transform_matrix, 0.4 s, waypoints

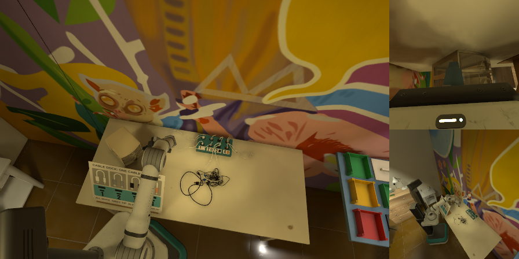R 511 418 787, -42 64 -64, -84 -55 0, 0. Base. Camera 173 -166 2194, 41 26 -87, 62 -78 6
matrix: 0.353 -0.837 -0.417 0.511 -0.537 -0.547 0.642 0.418 -0.766 -0.003 -0.643 0.787; gripper: 0.000
base: 0.000 0.000 0.000

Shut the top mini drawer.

matrix: 0.359 -0.830 -0.426 0.469 -0.535 -0.557 0.635 0.411 -0.765 0.000 -0.644 0.789
